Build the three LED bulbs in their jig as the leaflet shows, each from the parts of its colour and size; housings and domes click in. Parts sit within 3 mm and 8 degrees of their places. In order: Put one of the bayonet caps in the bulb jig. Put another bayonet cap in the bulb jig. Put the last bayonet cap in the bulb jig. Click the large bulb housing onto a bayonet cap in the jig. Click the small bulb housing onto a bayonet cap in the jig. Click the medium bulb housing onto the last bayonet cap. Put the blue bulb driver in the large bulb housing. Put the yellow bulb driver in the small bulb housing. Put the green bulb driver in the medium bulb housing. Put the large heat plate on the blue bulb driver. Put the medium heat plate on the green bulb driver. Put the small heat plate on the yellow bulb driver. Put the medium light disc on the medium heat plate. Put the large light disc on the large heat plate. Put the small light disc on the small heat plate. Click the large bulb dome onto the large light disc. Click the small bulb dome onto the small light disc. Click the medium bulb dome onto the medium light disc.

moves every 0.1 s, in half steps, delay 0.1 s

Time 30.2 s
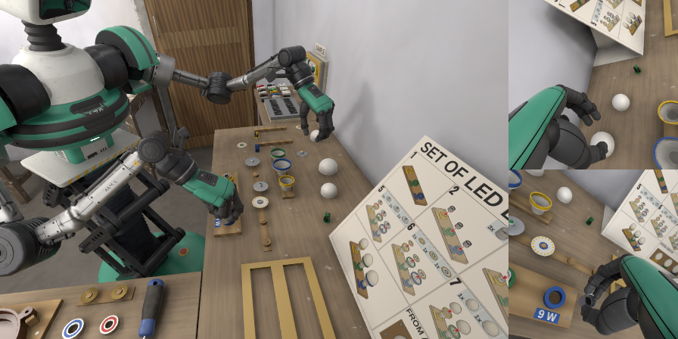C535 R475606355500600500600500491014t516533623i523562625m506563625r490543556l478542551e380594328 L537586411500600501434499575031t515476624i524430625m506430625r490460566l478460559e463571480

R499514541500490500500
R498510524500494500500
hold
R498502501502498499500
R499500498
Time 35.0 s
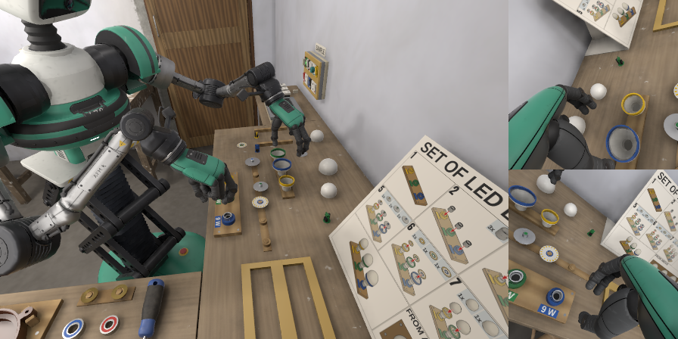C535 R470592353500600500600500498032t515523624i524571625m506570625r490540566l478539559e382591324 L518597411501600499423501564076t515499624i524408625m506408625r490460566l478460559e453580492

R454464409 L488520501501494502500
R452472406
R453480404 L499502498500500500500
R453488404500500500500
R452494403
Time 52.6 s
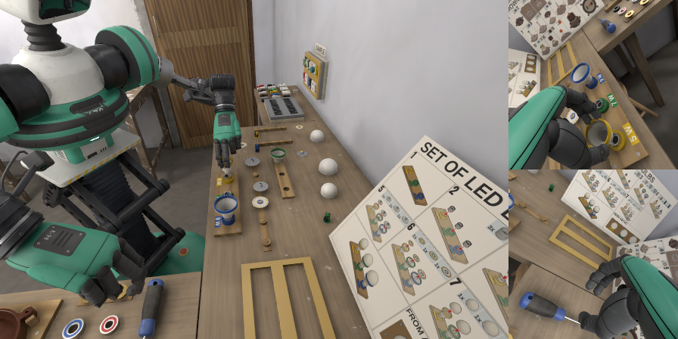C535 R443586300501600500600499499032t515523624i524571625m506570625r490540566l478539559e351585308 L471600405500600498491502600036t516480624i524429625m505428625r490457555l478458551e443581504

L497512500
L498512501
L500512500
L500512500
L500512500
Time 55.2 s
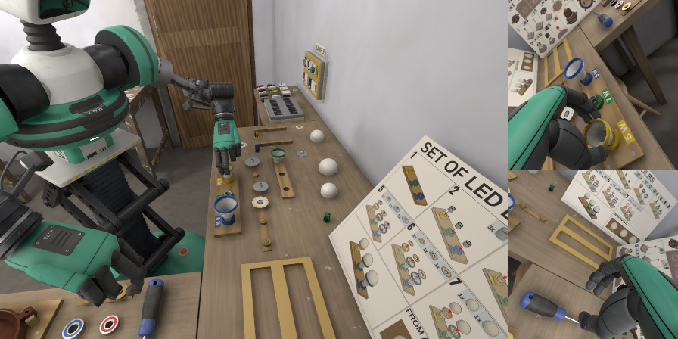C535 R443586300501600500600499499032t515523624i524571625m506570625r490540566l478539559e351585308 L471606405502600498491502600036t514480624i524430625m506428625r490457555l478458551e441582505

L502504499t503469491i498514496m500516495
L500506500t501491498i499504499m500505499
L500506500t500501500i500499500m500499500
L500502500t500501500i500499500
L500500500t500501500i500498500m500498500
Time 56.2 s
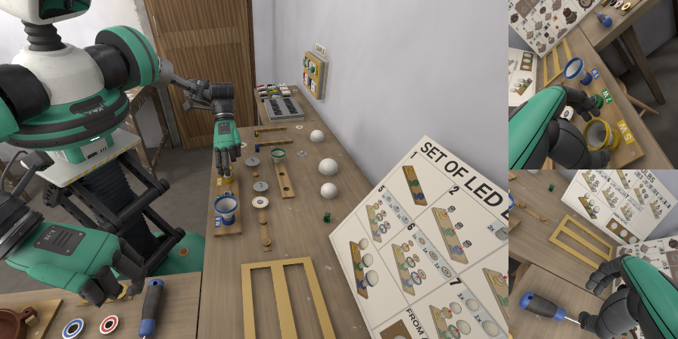C535 R443586300501600500600499499032t515523624i524571625m506570625r490540566l478539559e351585308 L471606405501600498491502600050t514487624i525422625m506421625r490458558l478459553e441582505

L500496500t500501500i500498500m500499500
L500486500t500506500i500492500m500493500r500500504l501501504
L501472502500498500500t500507500
L513458507500488500500r500500502
L529452518501476502500t500502500m500498500l500500501
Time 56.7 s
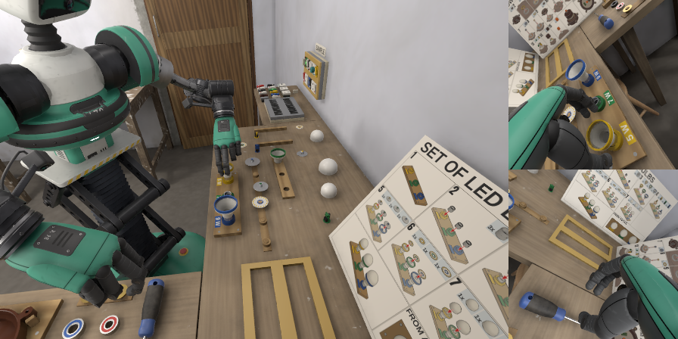C535 R443586300501600500600499499032t515523624i524571625m506570625r490540566l478539559e351585308 L471603405501600498491502600065t515493624i524413625m506413625r490460565l479461559e442582504

L558458536501470502500r500500501
L582470550500468500500
L597486559500468500500
L598498560501468502500
L598508560501468502500
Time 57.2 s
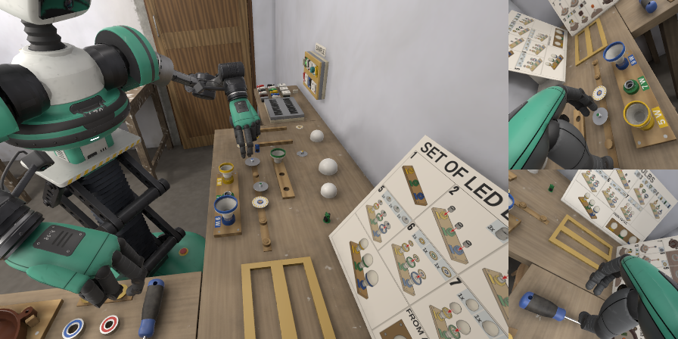C535 R443586300501600500600499499032t515523624i524571625m506570625r490540566l478539559e351585308 L487594414501600498466502594068t515495624i524411625m506412625r490460566l478461560e444576508

L594516559502468499500
L579524550502468499500
L562528538502470499500
L543528525502476499500
L525524516500482500500
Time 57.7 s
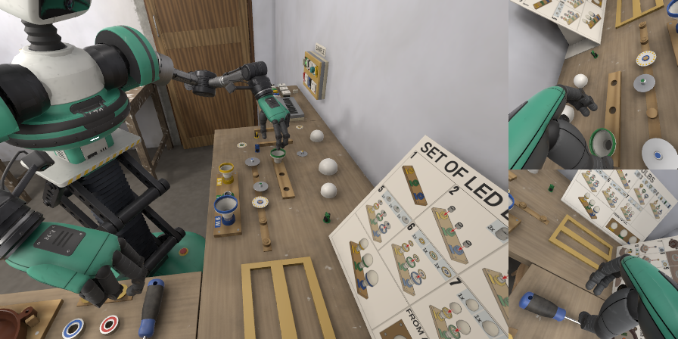C535 R443586300501600500600499499032t515523624i524571625m506570625r490540566l478539559e351585308 L509599428500600499441501580068t515495624i524411625m506412625r490460566l478461560e443575509

L511514507500490500500
hold
hold
hold
L499510498
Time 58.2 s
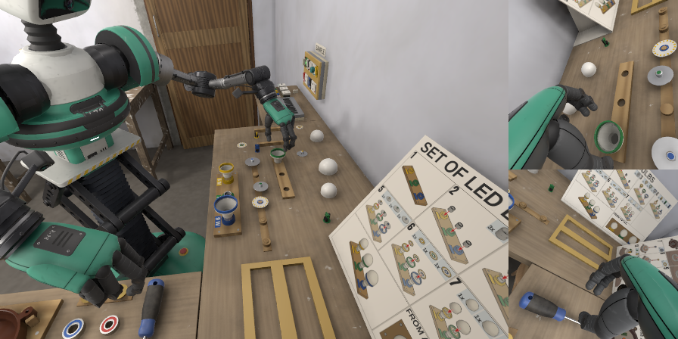C535 R443586300501600500600499499032t515523624i524571625m506570625r490540566l478539559e351585308 L513602430499600499434500575068t515495624i524411625m506412625r490460566l478461560e443576509

L499522498
L497532500500500497500
L498534501
L500526500
L500518500
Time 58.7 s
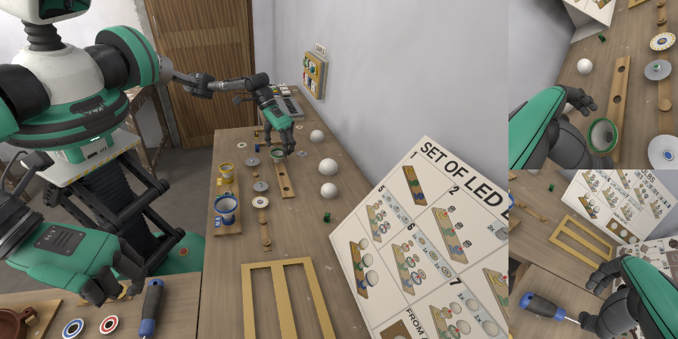C535 R443586300501600500600499499032t515523624i524571625m506570625r490540566l478539559e351585308 L513607430501600499434501575068t515495624i524411625m506411625r490460566l478461560e441577510

hold
hold
hold
Lt500493500i500506500m500505500
hold
Li500506500m500505500
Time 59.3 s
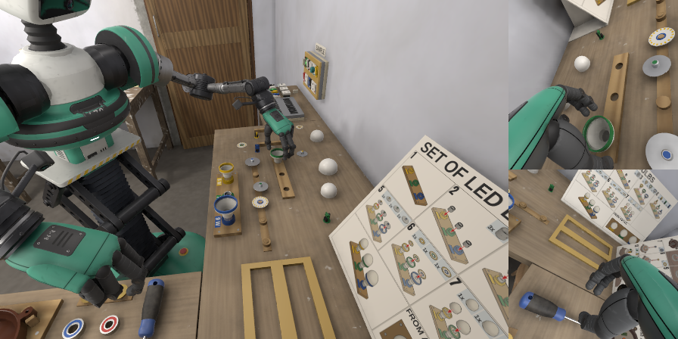C535 R443586300501600500600499499032t515523624i524571625m506570625r490540566l478539559e351585308 L513610430501600499434501575066t515494624i524413625m506412625r490460566l478461560e441578510

Lt500495500i500505500m500505500
Lt500496500i500505500m500505500
Lt500496500i500505500m500505500
Lt500496500i500505500m500505500
Lt500496500i500505500m500505500
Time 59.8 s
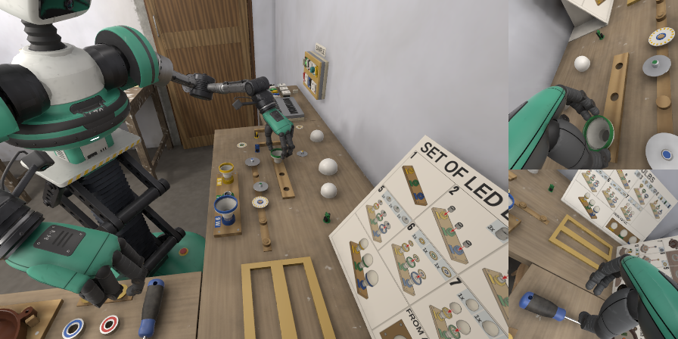C535 R443586300501600500600499499032t515523624i524571625m506570625r490540566l478539559e351585308 L513610430501600499434501575049t515486624i524422625m506421625r490460566l478461560e441578510

Lt500501500i499500500m500501500
Lt501484498i499506499m500507498r500500499l501500499
Lt503467492i499514497m500515495r500500497l501500497
Lt504456485i498521495m499521493
L500494500r500500497l501500497
L500482500t504458485i497523494m500523492r500500497l501500497
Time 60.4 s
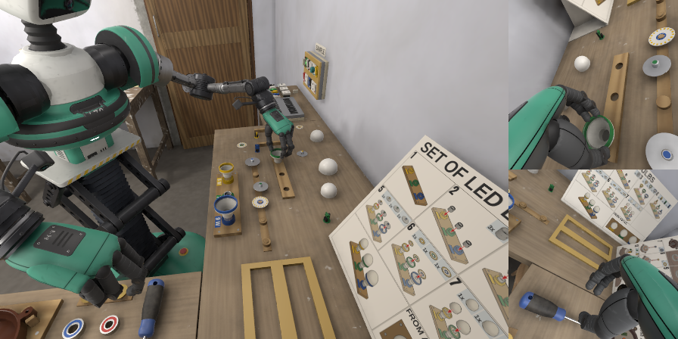C535 R443586300501600500600499499032t515523624i524571625m506570625r490540566l478539559e351585308 L513610430501600499434501575044t515483624i524424625m506423625r490460564l479461558e441578510

L495464494i498524494
L488448484r500500497l500500498
L470444465t503457484i497523494l500500498
L449452441r500499497l500499498
L434464422
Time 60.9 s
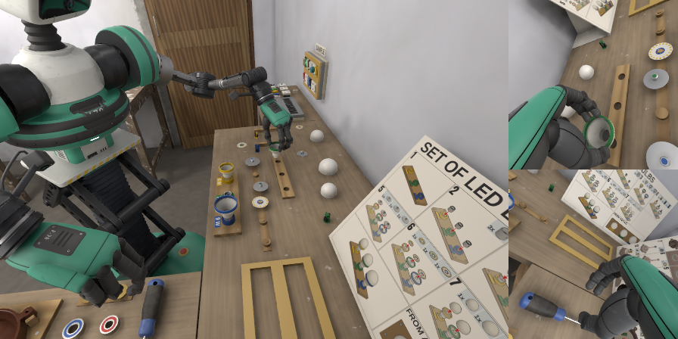C535 R443586300500600500600499499032t515523624i524571625m506570625r490540566l478539559e351585308 L510601426501600499434501575043t515483624i525425625m506424625r490460559l479461554e443576509

L429476416498500501500
L427486413t505457484r500499498l500499499
L424492412
L424498412
L427502413r499499499l500499499
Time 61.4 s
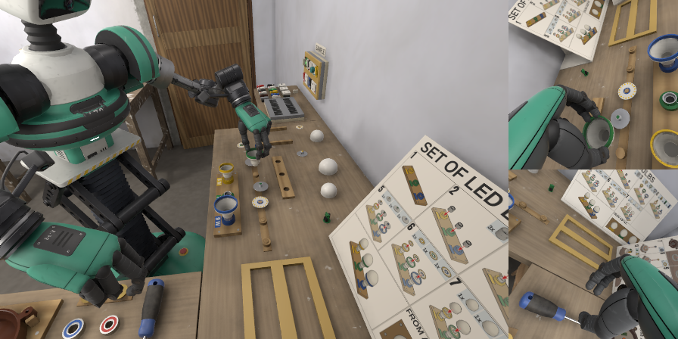C535 R443586300500600500600500499032t515523624i524571625m506570625r490540566l478539559e351585308 L491595405501600499434501575043t514483624i524425625m506424625r490458557l479459552e448582497

L433508421
L443512433
L456514450
L470514468
L484510482
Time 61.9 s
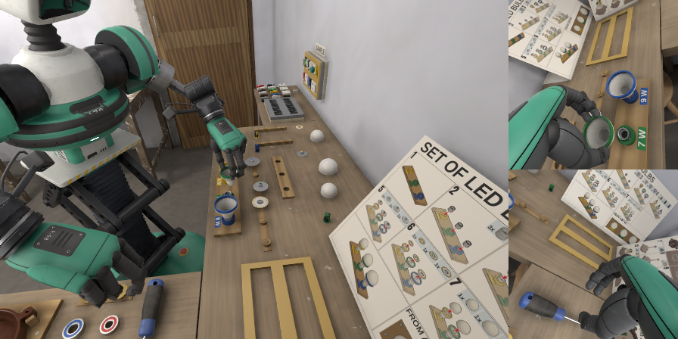C535 R443586300500600500600500499032t515523624i524571625m506570625r490540566l478539559e351585308 L475597386501600499434501575043t514483624i524425625m506424625r490458556l478458551e451588481

hold
L499500498
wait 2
L500502500
L500508500t506457483r500499500
L499510498501500502500
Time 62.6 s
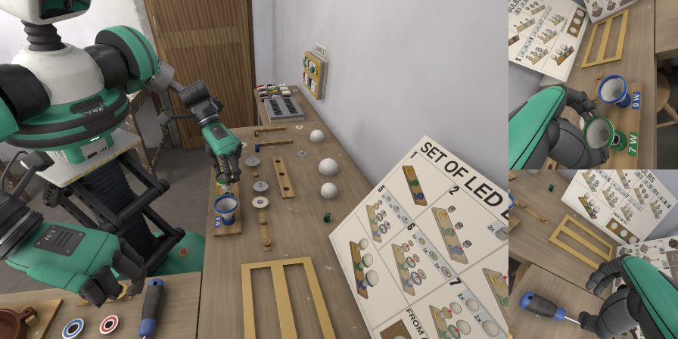C535 R443586300501600500600499499032t515523624i524571625m506570625r490540566l478539559e351585308 L473599384501600499434501575043t514483624i524425625m506424625r490458556l478458551e450590479

L499510498
L500508500
L501510502
L500510500
L498508501
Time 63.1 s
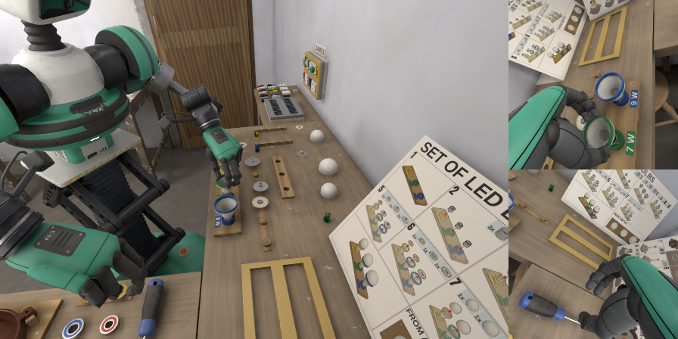C535 R443586300501600500600499499032t515523624i524571625m506570625r490540566l478539559e351585308 L473602383500600499434500575043t516482624i524425625m506424625r490457556l478458551e449590479

L498508501
L500510500
L500510500
L500510500
hold
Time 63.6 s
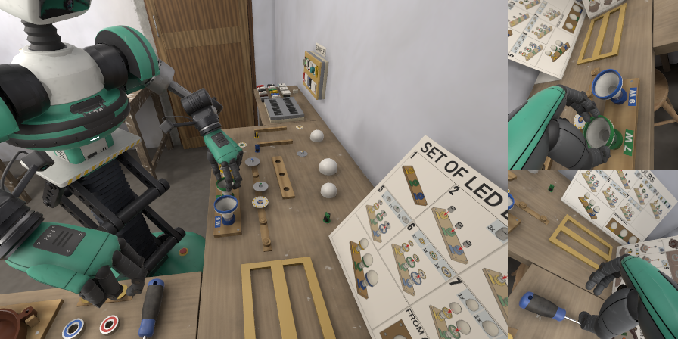C535 R443586300501600500600499499032t515523624i524571625m506570625r490540566l478539559e351585308 L473604383500600499434501575043t516482624i524425625m506424625r490457556l478458551e448591480

L500500500
hold
L500500500
hold
hold
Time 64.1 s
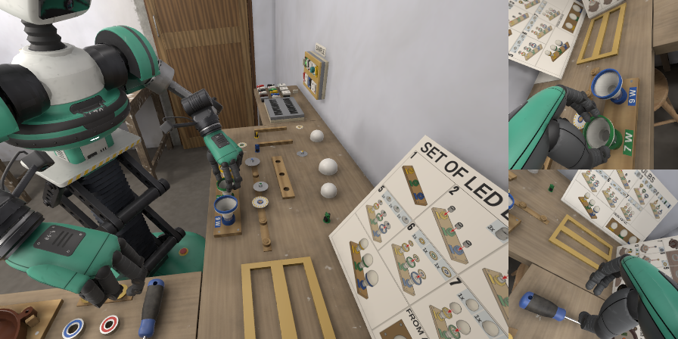C535 R443586300500600500600499499032t515523624i524571625m506570625r490540566l478539559e351585308 L473604383500600499434500575043t516482624i524425625m506424625r490457556l478458551e448591480

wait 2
L500504500
L500510500
L498514501t503457484m499522493
L500516503
L501518502
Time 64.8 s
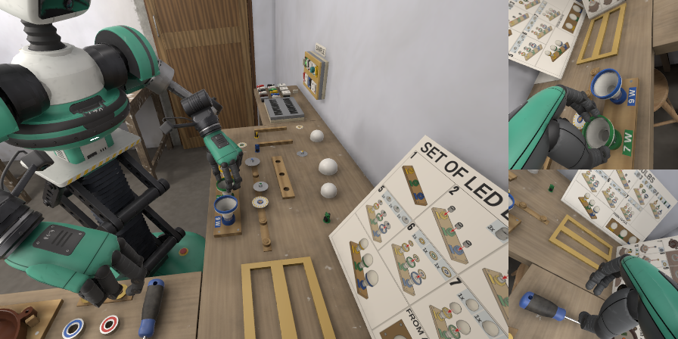C535 R443585300501600500600499499032t515523624i524571625m506570625r490540566l478539559e351585308 L473605383500600499434501575043t516482624i524425625m506424625r490457556l478458551e448591480

L501520502
hold
L501520502
hold
hold
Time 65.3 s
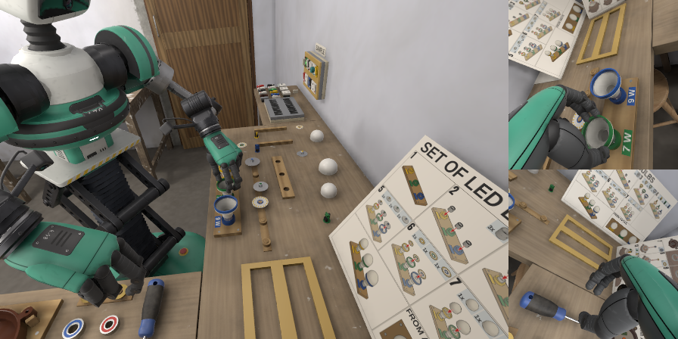C535 R443586300501600500600499499032t515523624i524571625m506570625r490540566l478539559e351585308 L473605383500600498434502575043t515482624i524425625m505424625r490457556l478458551e448591481

L500504500t502471492i498515497m500515496
L500508500t500493499i500504499m500504499
L500508500t500501500i500499500m500499500
L498504501t500501500i500498500
L498500501t500501500i500498500m500498500
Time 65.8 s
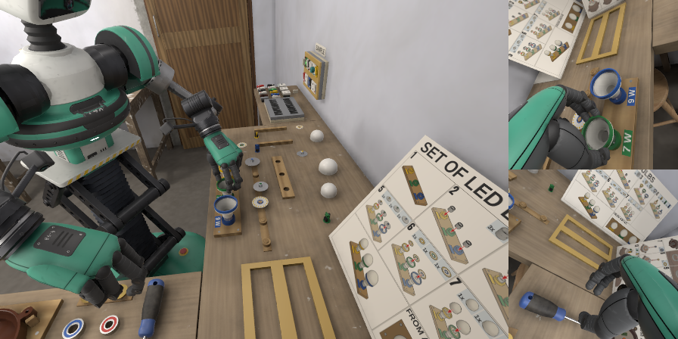C535 R443586300501600500600499499032t515523624i524571625m506570625r490540566l478539559e351586308 L473605383500600499434501575046t515485624i524424625m505423625r490457556l478458551e448591480

Lt500501500i500498500m500498500
Lt500507500i500494500m500493500r500501502l500501501
Lt500508500i500491500m501491500r500503504l501503503
Lt500505500i500494500m501494500r500501505l500501504
Li500498500m501499500r500501503l500501503
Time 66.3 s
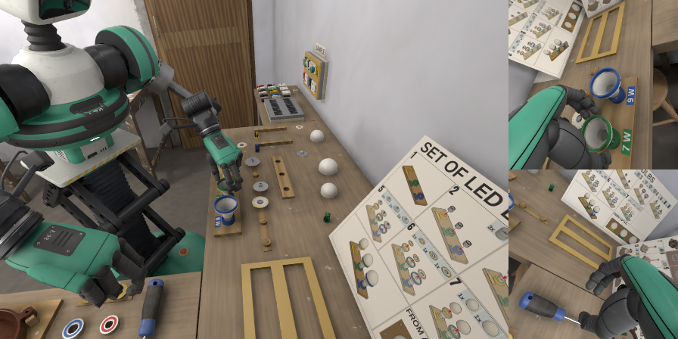C535 R443586300501600500600499499032t515523624i524571625m506570625r490540566l478539559e351585308 L473605383500600499434500575056t515489624i524419625m505418625r490458557l478459551e448591480

L500498500t500499500r500500502l501501505
L500490500r500500502
L500478500m500501500r500500502l501500504
L500464500r500500502
L500456500r500500502
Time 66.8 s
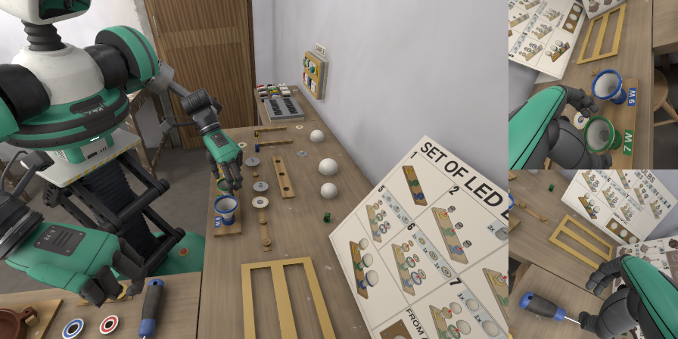C535 R443586300501600500600499499032t515523624i524571625m506570625r490540566l478539559e351585308 L473603383500600499434501575062t515492624i524415625m506415625r490459563l479461558e449591480

L500460500r500500502
L500472500
L500484500r500501501
Lr500501501
hold
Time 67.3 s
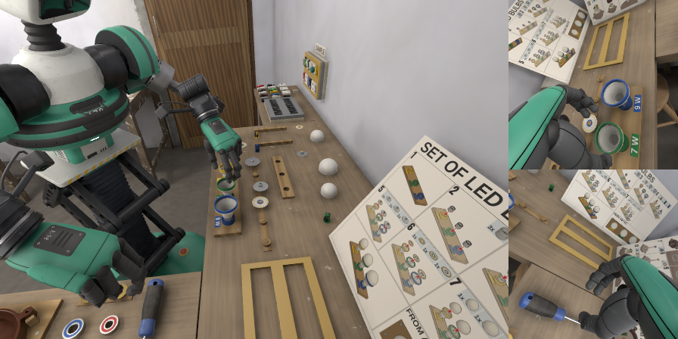C535 R443586300501600500600499499032t515523624i524571625m506570625r490540566l478539559e351585308 L473595383500600499434501575061t515492624i524415625m506415625r490459565l479461560e452589477

hold
Li499499501m500501500
Lt501505501i498494501m499511498
Lt501512501i495487501m499533479
Lt500517499i494483498m500538461
Lt500515498i494487497m501526456
Lm501509471
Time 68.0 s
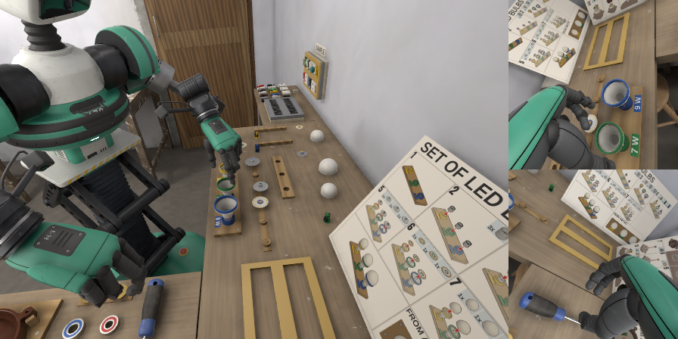C535 R443586300501600500600499499032t515523624i524571625m506570625r490540566l478539559e351585308 L473595383500600499434500575063t515503625i519402626m505447604r490460566l479461560e452589476

Li498497499m500501489
Lm500501496
hold
hold
L505502519500508500500t500491502i500510502m500500499
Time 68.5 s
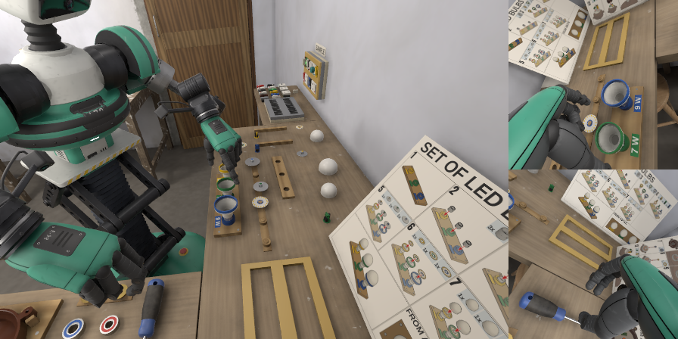C535 R443586300501600500600499499032t515523624i524571625m506570625r490540566l478539559e351585308 L473595383500600499434500575071t515512623i516394624m506457575r490460566l479461560e452589476

L512504541500518500500t500485502i500516502
L522506567500526500500t500485501i500516501
L527508583500532500500t500489500i500512500
L531510595500534500500t500491500i500511500
L533512604500534500500t500488500i500512500
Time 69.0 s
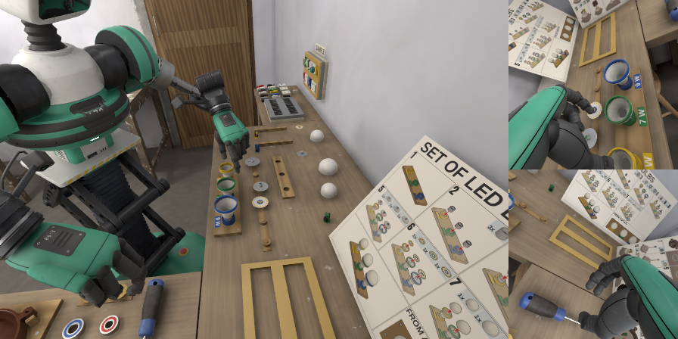C535 R443586300501600500600499499032t515523624i524571625m506570625r490540566l478539559e351585308 L478597398500600499451501587044t515495625i516414625m506457574r490460566l479461560e449585492

L535512607500534500500t500489500i500512500
L534512608500534500500t500491500i500512500
L534514608501534502500t500492500i500505500e459450568
L534516605501534502500t500491500i500505500e463466550
L534518605501536502500t500496499i500507499e467482533
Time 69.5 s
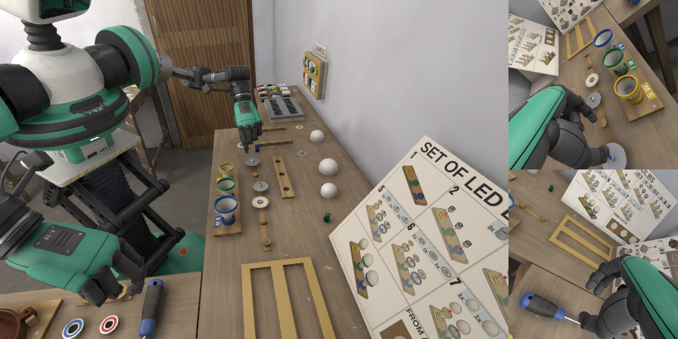C535 R443585300501600500600499499032t515523624i524571625m506570625r490540566l478539559e351585308 L487600426500600499479501598021t515480625i516429626m506457574r490460566l479461560e438571516

L533522604501536502500t501484495i502521494m500500498r500499498l500500498
L529522592501534502500t500499500i500501500m500499500r500500501l500501500
L521524572501534502500t501488498i501508498m500500499r500500499l500500499
L515522552503528500500t499505502i498489503m500500501r500500501l500500501
L509518534503520500500m500500501
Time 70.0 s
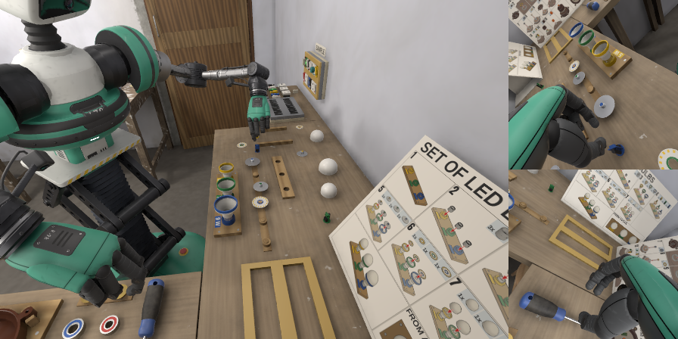C535 R443586300501600500600499499032t515523624i524571625m506570625r490540566l478539559e351585308 L494605447500600499507501600007t516470623i516440624m506456573r490460565l479461559e433569521

L504510518
L501504504500504500500
hold
hold
L498510501501500502500
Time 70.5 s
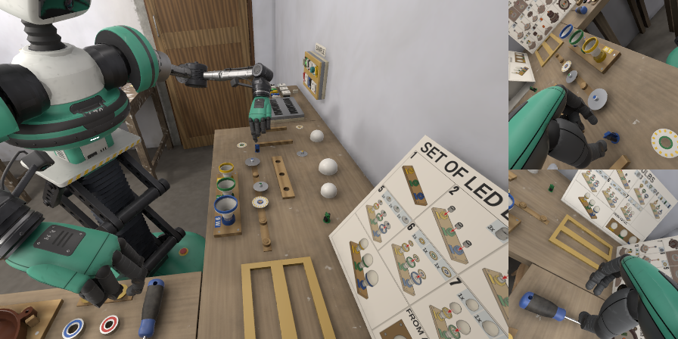C535 R443586300501600500600499499032t515523624i524571625m506570625r490540566l478539559e351585308 L495607452500600499517501599014t515474624i515433626m506456574r490460566l478461560e434569521

L498520501
L500530500
L499532498501498502500
L498526501
L498516501
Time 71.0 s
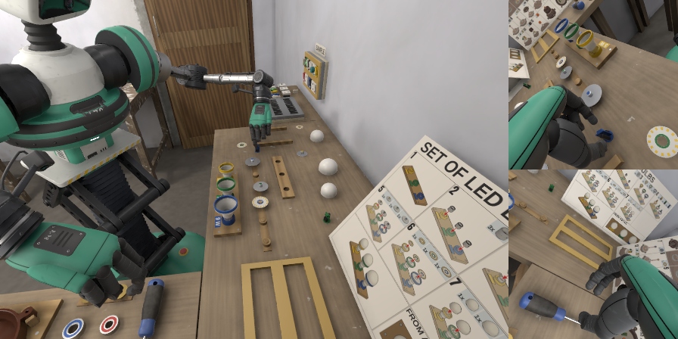C535 R443586300501600500600499499032t515523624i524571625m506570625r490540566l478539559e351585308 L495613452499600500516500599014t515474624i515433626m506456574r490460566l478461560e433571520

L500508500
hold
L500500500
hold
Lt500497500i500504500
Lt500494500i500506500
Li500506500
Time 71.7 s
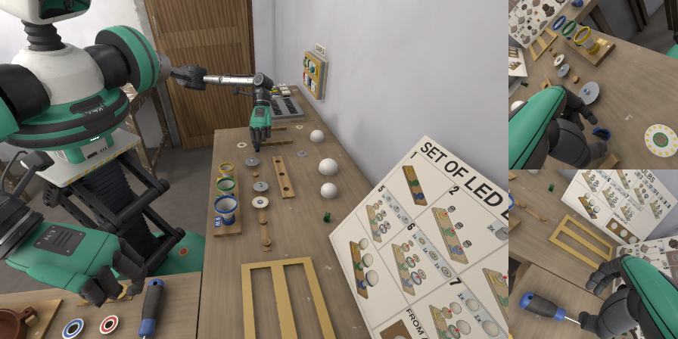C535 R443586300501600500600499499032t515523624i524571625m506570625r490540566l478539559e351585308 L495615452499600500516500599013t515473624i515433626m506456574r490460566l478461560e433571520

Lt500495500i501506500
Lt500496500i501506500
Lt500496500i501506500
Lt500498500
Lt501496499i501505498m500500499
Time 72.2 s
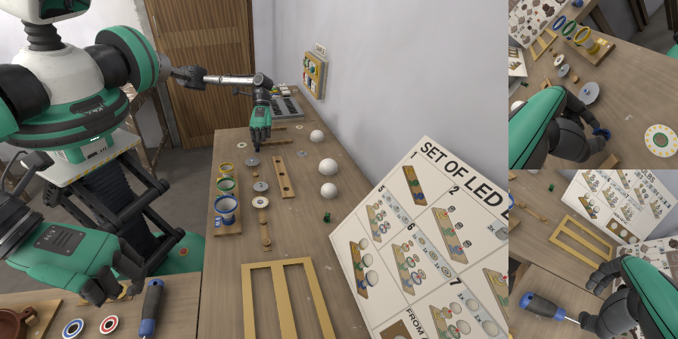C535 R443586300501600500600499499032t515523624i524571625m506570625r490540566l478539559e351585308 L495615452499600500516500599003t515467625i516442626m506456574r490460566l478461560e433571520

Lt501491497i501509496m500500497r500500497l501500497
hold
L500498500t501490497i501509497m500500497r500500497
L500486500m500500497r500500497l501499497
L499472498m500500497
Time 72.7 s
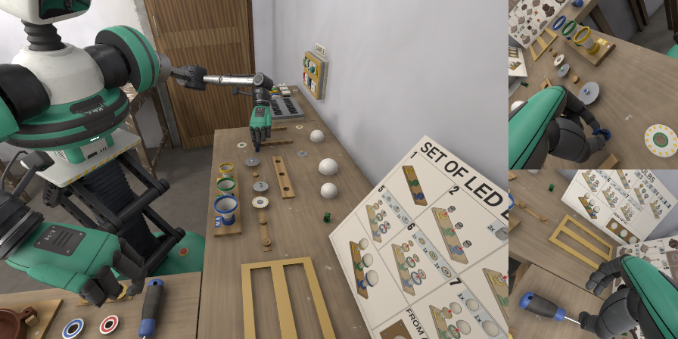C535 R443586300501600500600499499032t515523624i524571625m506570625r490540566l478539559e351585308 L495615452499600500516500599001t515466624i516443625m506456571r490460563l479461557e433571520

L497454492m500500497r500500497
L495440481m500500497r500500497l500500498
L491428456
L486426430500498500500m500500497r500499497l500500498
L482436412
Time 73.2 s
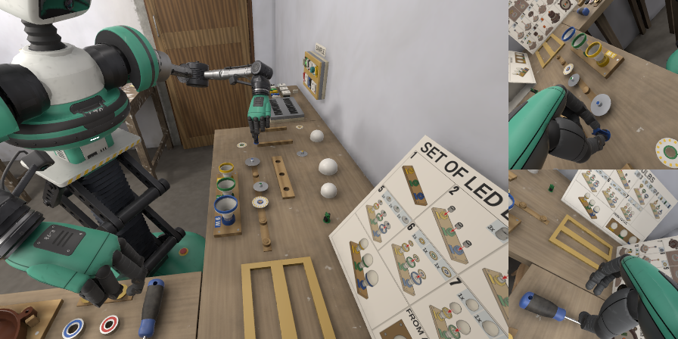C535 R443586300501600500600499499032t515523624i524571625m506570625r490540566l478539559e351585308 L494605449499600500516500599001t515466624i516443625m506456567r490460559l479460554e436568520

L479448402497498500500
L476462394m500499497r499499499l500499499
L475470390
L475478387498498501500
L475482387r500498499l500499499
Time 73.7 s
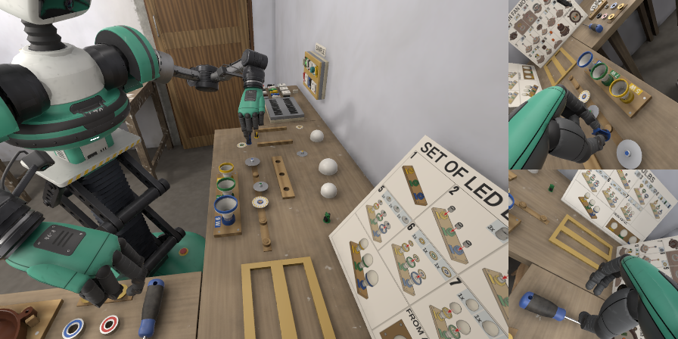C535 R443586300500600499600500499032t515523624i524571625m506570625r490540566l478539559e351585308 L488590422499600500515500599002t515466624i516443625m506455563r490458556l478459551e448571508

L475488387
L475492387497498500500
L475498387
L475502387
L475508387499498498500
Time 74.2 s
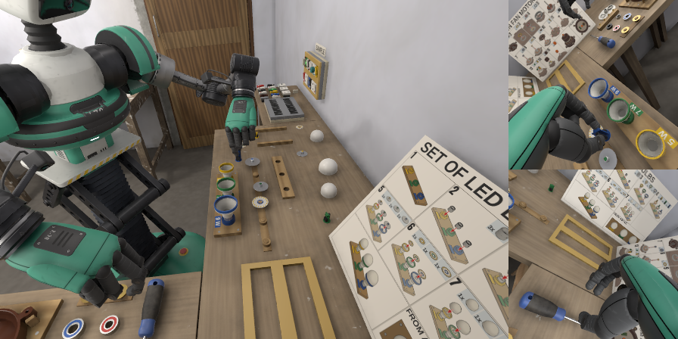C535 R443586300500600500600500499032t515523624i524571625m506570625r490540566l478539559e351585308 L482587393499600500514500599002t515466624i516443625m506455562r490457556l478458551e459576485

L475512390
L477516406
L482518425497498500500
L488518449
L493516468
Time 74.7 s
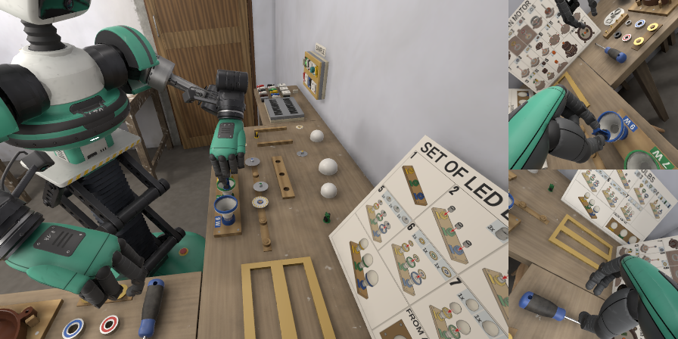C535 R443586300500600500600500499032t515523624i524571625m506570625r490540566l478539559e351585308 L476590367499600500512500599002t515466624i516443625m506455562r490457556l478458551e462578464

L498510484
hold
hold
hold
L501510502
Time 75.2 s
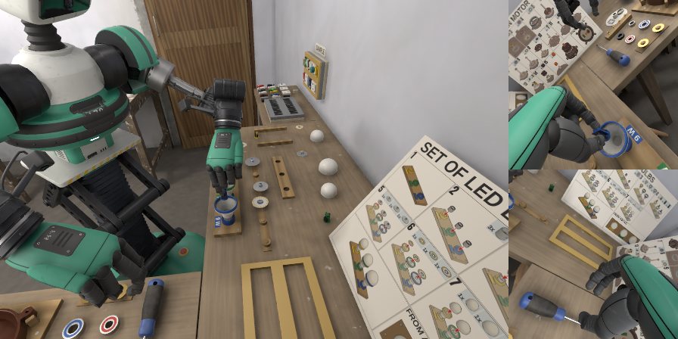C535 R443586300501600500600499499032t515523624i524571625m506570625r490540566l478539559e351585308 L475592363499600499512501599002t515466624i516443625m506455562r490457556l478458551e461579460

L501520502
L501534502
L500540500
L500542500
L498538501
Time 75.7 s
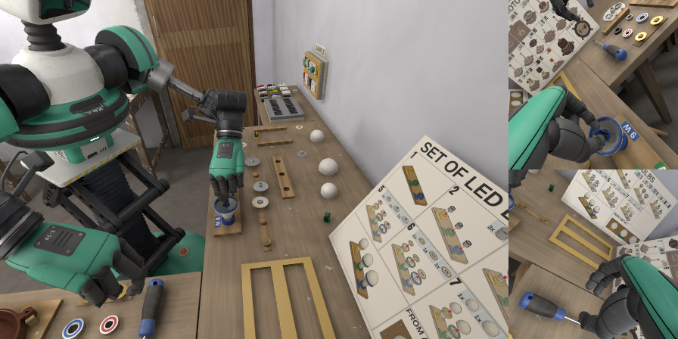C535 R443586300501600500600499499032t515523624i524571625m506570625r490540566l478539559e351585308 L475598363499600499512501599002t515466624i516443625m506455562r490457556l478458551e459581462

L498528501
L500518500
hold
L500502500
hold
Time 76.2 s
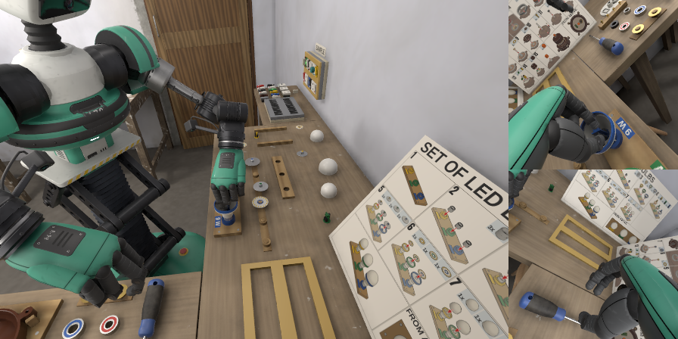C535 R443586300501600500600499499032t515523624i524571625m506570625r490540566l478539559e351585308 L475605363499600499512501599002t515466624i516443625m506455562r490457556l478458551e458583463

hold
Lt501495499i501504499
Lt500499500i500501500
Lt500501500i500499500
Lt500502500i500499500
Lt500502500i500498500
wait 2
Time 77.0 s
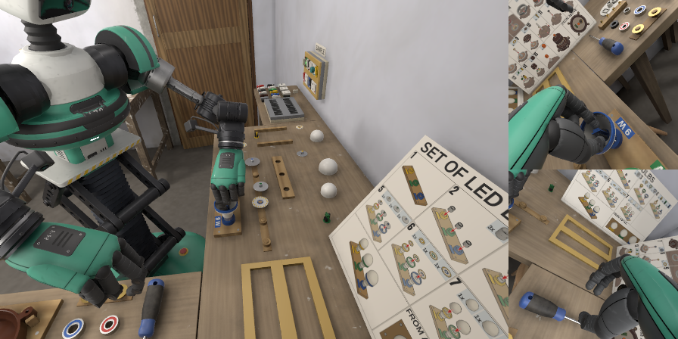C535 R443586300501600500600499499032t515523624i524571625m506570625r490540566l478539559e351585308 L475605363499600499512501599005t514468625i516441626m506455562r490457556l478458551e458583463

Lt500499500i499498500m500501505r500502504l500502504
Lm500502507l500501503
Lm500501508r500502507l501502506
Lm500500504r500500504l501501502
Lm500499503r500500504l500500502
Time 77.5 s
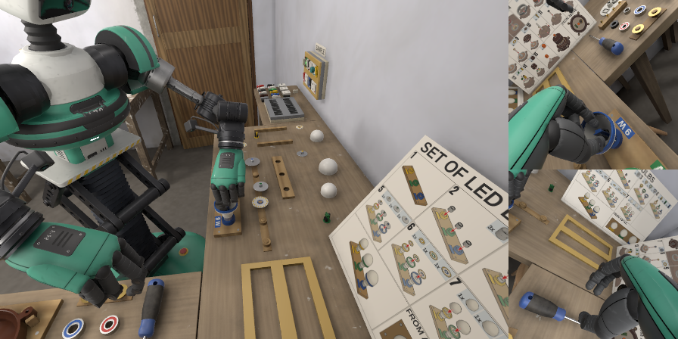C535 R443586300501600500600499499032t515523624i524571625m506570625r490540566l478539559e351585308 L475605363499600499512501599005t514468625i515439626m506456568r490459559l478460554e458583463

Lm500500502r500500502l500500502
Lm500500502r500500502l500500503
Lm500500502r500500502l500500502
L500492500t500498500i500502500l501500502
L500480500m500500502r500501501
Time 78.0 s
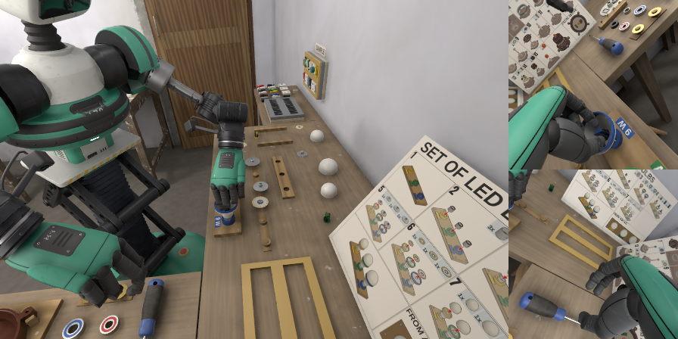C535 R443586300501600500600499499032t515523624i524571625m506570625r490540566l478539559e351585308 L475605363499600499512501599005t514468625i515439626m507456573r490459565l478460558e458583463

L499466506500492500500
L502454516500478500500
L506452541500466500500
L511460573500462500500
L515472595501462502500
